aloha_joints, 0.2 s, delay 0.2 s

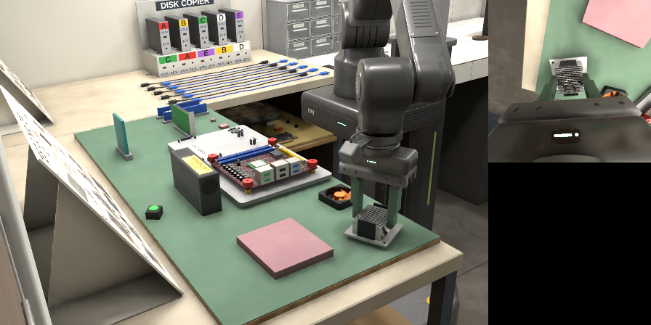R joints -57 58 70 0 52 33, 437 460 50, 0 0 -100, 41 -91 0, 49. Torso joints 482. Base. Camera 966 997 483, -43 -80 -41, -87 50 -6
[-0.993, 1.004, 1.228, 0.000, 0.912, 0.575, 0.45, 0.482, 0.000, 0.000, 0.000]

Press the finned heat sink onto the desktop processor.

[-0.951, 0.873, 1.301, -0.001, 0.969, 0.430, 0.36, 0.483, 0.000, 0.000, 0.000]
